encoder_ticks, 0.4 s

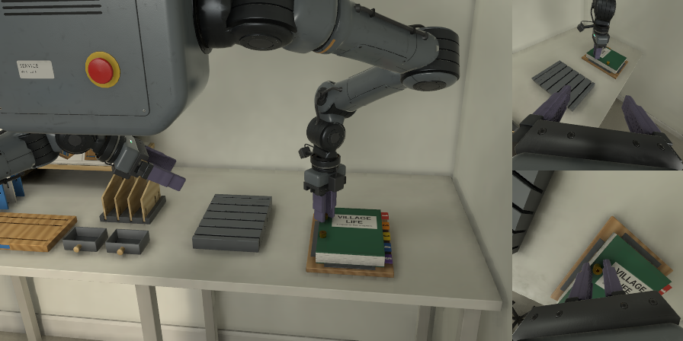R joints 58 55 -92 96 -63 -20 -103, 407 -322 59, 0 0 -100, 75 -66 0, 23. L joints -38 18 -22 144 -39 -44 -171, 224 -16 238, 39 -73 -56, -88 -47 0, 94. Torso joints 526. Base. Camera -711 -369 673, 90 17 -41, 17 -98 -4
2713,2671,1001,3136,1332,1816,881,23,1618,2254,1798,3681,1600,1547,105,94,526,0,0,2048

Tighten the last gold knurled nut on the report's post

2763,2670,930,3145,1358,1837,519,10,1619,2254,1798,3682,1599,1546,106,94,525,0,0,2048
